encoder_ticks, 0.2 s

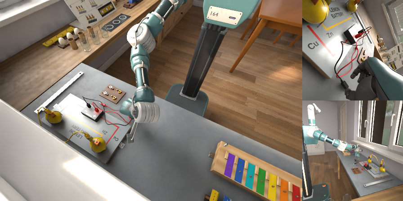R joints 62 18 -73 53 42 -116 114, 575 -198 39, -34 0 -94, -1 -100 0, 15, tips 15 26 124, 15 68 125, 6 43 74, -10 41 66, -21 39 59. Torso joints 659. Base. Camera 829 17 636, -51 -24 -83, -44 90 1
2757,2252,1216,2656,2524,733,3350,15,15,26,124,15,68,125,6,43,74,-10,41,66,-21,39,59,659,0,0,2048

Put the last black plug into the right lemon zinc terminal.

2750,2250,1219,2653,2524,741,3354,15,15,25,124,15,68,125,7,44,73,-10,41,66,-21,39,60,659,0,0,2048
